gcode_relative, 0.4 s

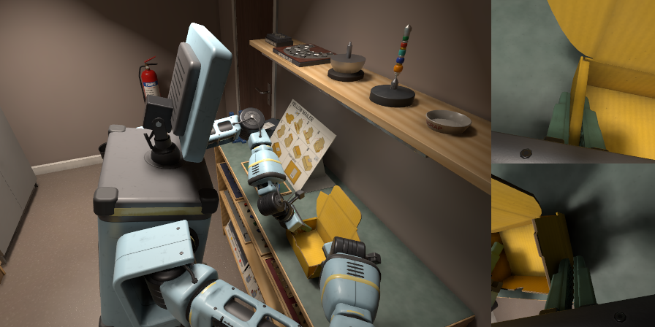R 459 -180 86, 19 41 -89, 0 -91 -42, 4. L 492 60 22, 69 0 -73, -3 -100 -3, 9. Base. Camera 79 -664 848, 21 81 -55, 96 -27 -3

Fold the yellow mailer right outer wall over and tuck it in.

T1 G91 G1 X12.6 Y22.3 Z7.0 A-19.4 B-12.3 C-2.9 S38.3
T2 G91 G1 X0.0 Y0.0 Z0.0 A0.0 B0.0 C0.0 S1.0
